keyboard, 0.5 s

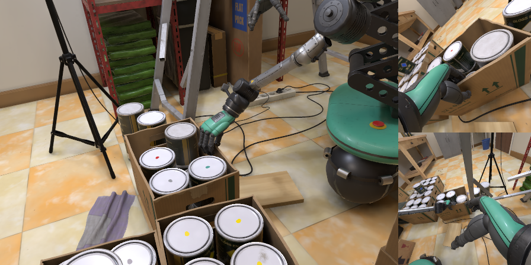R 226 249 1137, 4 65 -76, -100 8 2, 96, tips 15 -12 123, 21 106 124, 4 106 125, -13 107 122, -28 104 102. L -6 576 850, -10 99 -3, 91 10 40, 10, tips 15 -32 125, 21 -56 126, 4 -58 126, -12 -58 122, -27 -59 110. Camera 791, -4 52 86, 100 8 0

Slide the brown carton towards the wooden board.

L> x10 thumb 1 -16 -5 index -1 11 -3 middle 0 5 -1 ring 0 5 0 little 0 4 -1
